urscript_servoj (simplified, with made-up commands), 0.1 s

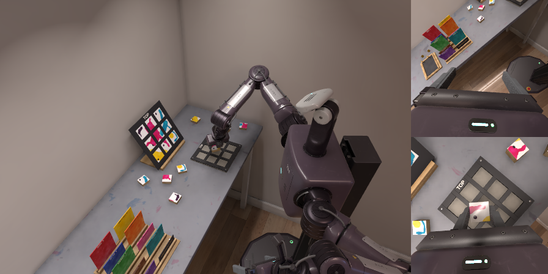R joints 129 60 -137 123 -83 -10 36, 414 -371 76, 14 -36 -92, -94 -35 -1, 45. L joints 86 137 -51 138 -65 52 -132, 284 351 287, 50 -47 -73, -86 -40 -32, 110. Torso joints 703. Base. Camera 388 740 1180, 5 -73 -68, -100 -4 -3
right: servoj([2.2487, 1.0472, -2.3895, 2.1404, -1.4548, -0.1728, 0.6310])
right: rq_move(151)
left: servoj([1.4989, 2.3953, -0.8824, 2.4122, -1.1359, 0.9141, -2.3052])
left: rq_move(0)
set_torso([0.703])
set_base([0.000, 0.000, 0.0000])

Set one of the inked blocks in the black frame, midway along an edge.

right: servoj([2.2851, 0.8709, -2.4016, 2.2321, -1.4599, -0.0061, 1.0176])
right: rq_move(173)
left: servoj([1.4985, 2.3949, -0.8816, 2.4116, -1.1362, 0.9149, -2.3050])
